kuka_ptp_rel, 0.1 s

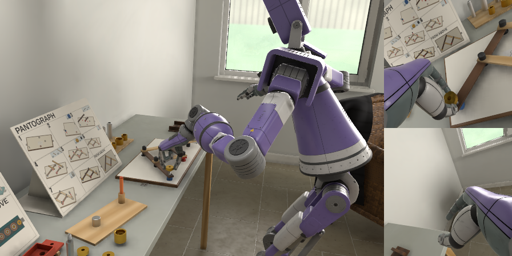R joints -41 56 48 131 11 -45 135, 395 -483 1001, 79 21 -58, 25 -97 0, 19, tips 15 23 124, 15 71 126, 7 44 74, -10 40 66. L joints 33 55 -28 129 20 -87 67, 429 272 885, 0 0 -100, -93 -38 0, 13, tips 15 -26 124, 15 -65 125, 7 -44 63, -10 -42 56. Torso joints 459. Base. Camera -103 1367 1422, 36 -88 -30, -92 -39 4

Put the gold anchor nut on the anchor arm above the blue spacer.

R: GRIP(18.7)
L: PTP_REL {A1 -0.28, A2 -0.01, A3 -0.07, A4 -0.20, A5 -0.25, A6 0.38, A7 0.06}
L: GRIP(0.4)
